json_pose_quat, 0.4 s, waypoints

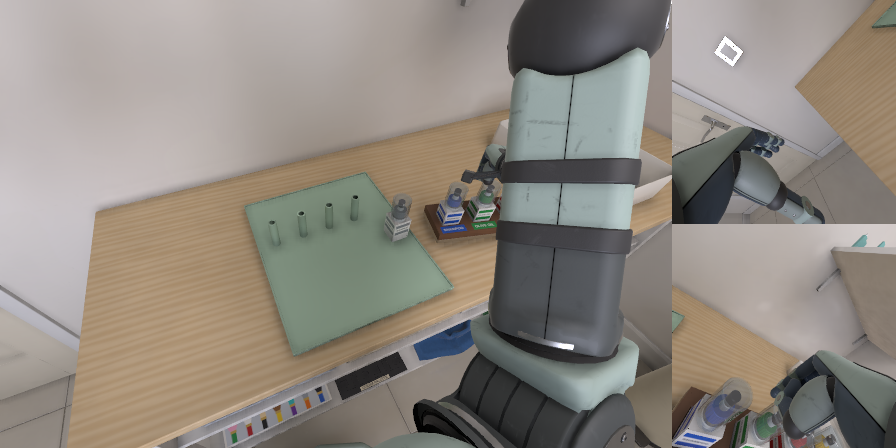R 389 -586 163, 28 -15 -95, 66 -69 30, 0, tips 18 37 67, 14 40 104, 5 37 62, -8 33 56. L 457 326 204, 0 0 -100, -100 0 0, 81, tips 13 10 103, 18 -89 104, 3 -89 105, -11 -90 102. Base. Head -33 48. Camera 119 -44 599, 56 -36 -75, -54 -84 0
{"right": {"position": [0.389, -0.586, 0.163], "rotation": [0.125, 0.913, 0.376, 0.100], "gripper": 0.000, "thumb": [0.018, 0.037, 0.067], "index": [0.014, 0.040, 0.104], "middle": [0.005, 0.037, 0.062], "ring": [-0.008, 0.033, 0.056]}, "left": {"position": [0.457, 0.326, 0.204], "rotation": [0.000, 0.707, -0.707, -0.001], "gripper": 0.081, "thumb": [0.013, 0.010, 0.103], "index": [0.018, -0.089, 0.104], "middle": [0.003, -0.089, 0.105], "ring": [-0.011, -0.090, 0.102]}, "base": [0.000, 0.000, 0.000], "head": [-0.574, 0.845]}

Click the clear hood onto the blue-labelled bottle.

{"right": {"position": [0.402, -0.557, 0.145], "rotation": [0.124, 0.913, 0.376, 0.100], "ring": [-0.008, 0.033, 0.055]}}
